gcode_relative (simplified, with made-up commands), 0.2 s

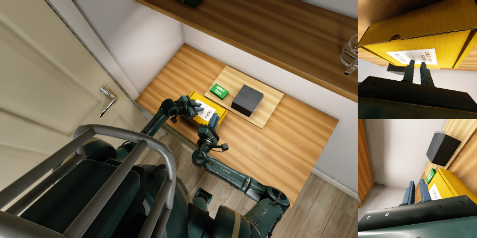R 454 -42 159, 99 6 -16, -10 -50 -86, 14. L 498 59 90, 54 -43 -72, 63 78 2, 16. Base. Camera 157 -123 953, 26 27 -93, 45 -88 -13

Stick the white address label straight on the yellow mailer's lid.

T1 G91 G1 X-1.9 Y-8.4 Z20.1
T2 G91 G1 X-1.5 Y-10.3 Z-7.2
